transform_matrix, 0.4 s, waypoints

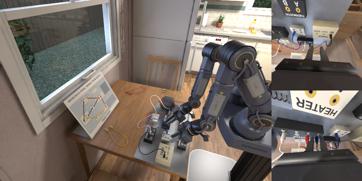R 468 94 61, 59 25 -77, -39 92 0, 19. L 414 296 143, 60 -1 -80, 1 100 -1, 22. Base. Camera 415 901 837, 28 -78 -56, -94 -35 2
right matrix: -0.705 -0.389 0.592 0.468 -0.298 0.921 0.251 0.094 -0.643 0.001 -0.765 0.061; gripper: 0.019
left matrix: -0.800 0.009 0.600 0.414 0.004 1.000 -0.010 0.296 -0.600 -0.005 -0.800 0.143; gripper: 0.022
base: 0.000 0.000 0.000

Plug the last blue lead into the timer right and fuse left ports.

right matrix: -0.703 -0.398 0.589 0.422 -0.304 0.918 0.256 0.072 -0.643 0.001 -0.766 0.103
